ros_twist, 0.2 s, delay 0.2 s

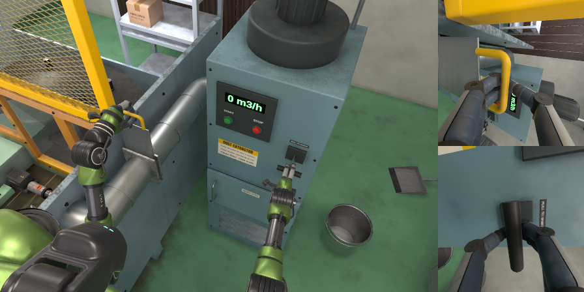R 867 -117 1054, 99 8 -11, 11 -1 99, 0, tips 0 -5 144, 12 2 144, -12 15 147. L 629 414 1363, 89 10 -45, 45 0 89, 0, tips 0 -4 141, 12 -8 146, -12 -6 146. Camera 32 -167 2118, 59 26 -76, 42 -91 2

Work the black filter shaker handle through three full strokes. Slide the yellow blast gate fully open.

right_twist: {linear: {x: -0.009, y: -0.003, z: 0.000}, angular: {x: 0.00, y: 0.00, z: 0.00}}
right_gripper: {position: 0.000}
right_thumb: {thumb_x: 0.000, thumb_y: 0.000, thumb_z: 0.000}
right_index: {index_x: 0.000, index_y: 0.000, index_z: 0.000}
right_middle: {middle_x: 0.000, middle_y: 0.000, middle_z: 0.000}
left_twist: {linear: {x: 0.000, y: -0.001, z: 0.000}, angular: {x: 0.00, y: 0.00, z: 0.00}}
left_gripper: {position: 0.000}
left_thumb: {thumb_x: 0.000, thumb_y: 0.000, thumb_z: 0.000}
left_index: {index_x: 0.000, index_y: 0.000, index_z: 0.000}
left_middle: {middle_x: 0.000, middle_y: 0.000, middle_z: 0.000}
